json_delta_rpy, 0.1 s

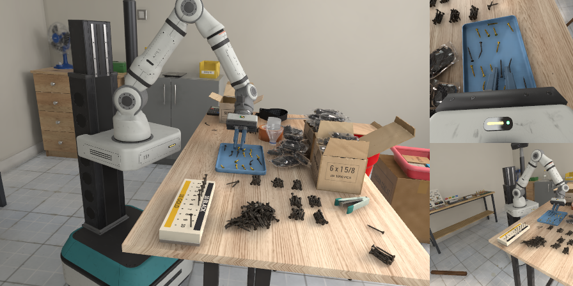R 497 86 33, 24 -65 -72, -94 -35 0, 12. Base. Camera 969 -876 412, -48 81 -33, 85 52 4

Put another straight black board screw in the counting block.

{"arm": {"position": {"x": 0.9, "y": -2.8, "z": -3.3}, "rotation": {"roll": -0.3, "pitch": -0.3, "yaw": -0.1}}}
